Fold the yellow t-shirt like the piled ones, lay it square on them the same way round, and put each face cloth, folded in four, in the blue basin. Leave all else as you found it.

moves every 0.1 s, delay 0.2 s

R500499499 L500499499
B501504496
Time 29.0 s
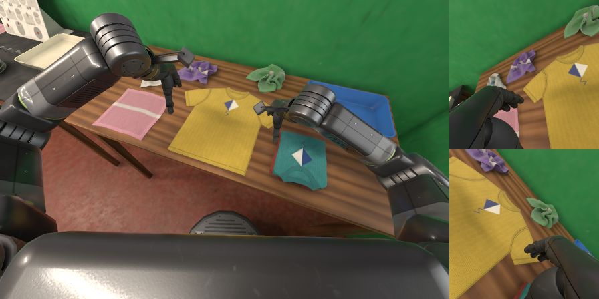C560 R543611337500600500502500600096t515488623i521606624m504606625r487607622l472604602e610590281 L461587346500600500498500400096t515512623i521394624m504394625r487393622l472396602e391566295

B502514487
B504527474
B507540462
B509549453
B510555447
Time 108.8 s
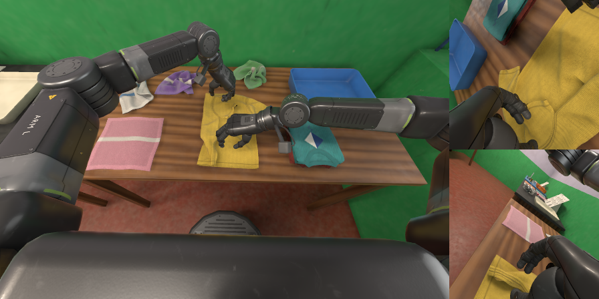C560 R509612320474596501404474512031t515524624i524570625m506570625r490541566l479540559e616554289 L491609371470592526406468506031t515476624i523430625m506430625r490460566l478461559e420555313

R546490517498503493500 L470490468493495492500
R540493518499504493500 L476494470493496493500
R536496520499506494500 L481497471494497493500
R533499523499508494500 L485499472495498493500
R531499526499509495500 L486499473495498494500
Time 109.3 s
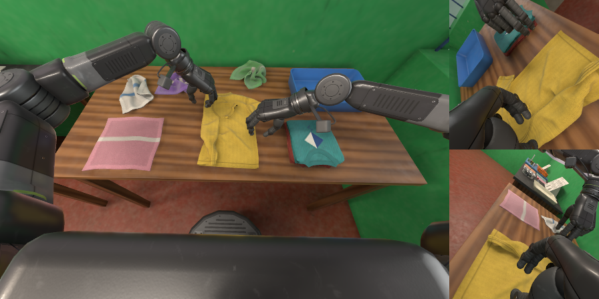C560 R532607329485599500403485519031t515524624i524570625m506570625r490541566l479540559e624551280 L477604355482597515402482502031t515476624i523430625m506430625r490460566l478461559e399557303

R529500530499510495500e500495500 L487500473495498495500
R528500534500510495500e496495506 L488501473495498495500
R527501538500510495500e493496510 L489502473495499495500e480502482
R525502540500509496500e491498513 L491503473495499494500e482503482
R522502540500509496500 L493502476496499495500e484502483
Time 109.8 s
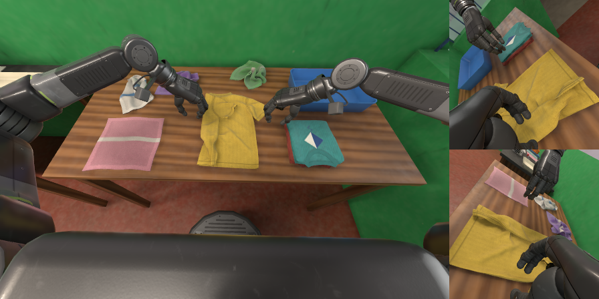C560 R548607344493600500406493534031t515524624i524570625m506570625r490541566l479540559e624549280 L471604342491599507400491499031t515476624i523430625m506430625r490460566l478461559e388560294

R519503537500508496500 L495503478496499496500
R514503530500507497500 L497503482497499497500
R509502521500505498500 L498502487498499497500
R505501511 L499501492
hold
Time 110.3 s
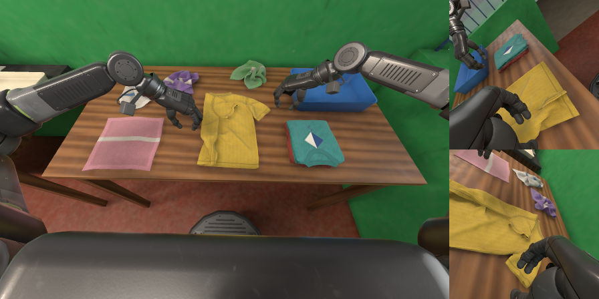C560 R558609362498600500412499547031t515524624i524570625m506570625r490541566l479540559e618549287 L468606331499600501400499498031t515476624i523430625m506430625r490460566l478461559e382561287

R500499499500500499500 L500499499
R500499499
hold
hold
hold
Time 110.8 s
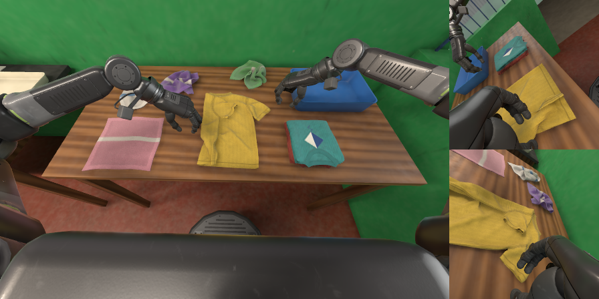C560 R559609364500600500412500548031t515524624i524570625m506570625r490541566l479540559e618549288 L468607330500600500400500497031t515476624i523430625m506430625r490460566l478461559e382561286

hold
hold
R501498499 L501499499
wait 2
R500499499
hold
R499500500t500501500m500499500 L503500498t500498500m500501500
R497501503t500506499i499497500m500496499r500500498l500500499 L510501496t501493499i500503500m500503500r500500499l501500499
R495503506500501500500t500501500i500499500m500499499r500500499l500499500 L519503493t500498500i500501500m500501500r500501500l501500500
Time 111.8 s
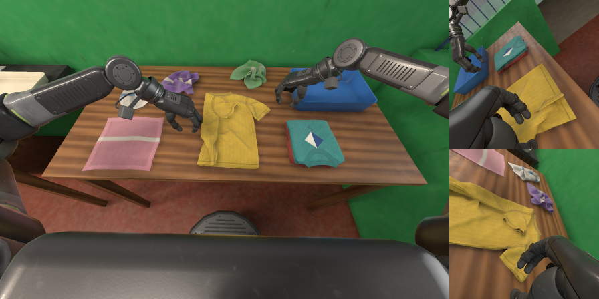C560 R559609364500600500412500548031t515524624i524570625m506570625r490541566l479540559e618549288 L469607330500600500400500497031t515476624i523430625m506430625r490460566l478461559e382561287

R493505510500502500500t500506499i500497500m500496499r500500498l500500499 L527504491t500501500r500500501
R492508512t500498501i500501500m500501501r500500501l500500501 L534506489r500500501
R491509513501502500500m500501501 L540508487e521505520
R492510513501502500500 L542510487e525505522
R492510513500503500500t500498500 L542510487e526506521
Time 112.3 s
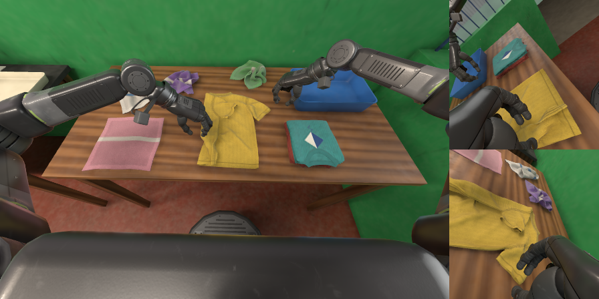C560 R556612369500600499413500549025t515528624i524568625m506567625r490540565l478539559e613551292 L481609326500600500400500497028t515475624i523431625m506431625r490460566l479461559e389563294

R492510513 L542512487e529508521
R492510512500502500500 L541512487
R493512511501502500500 L540513488
R494512510501502500500 L541514488
R494512509501502500500 L541515488
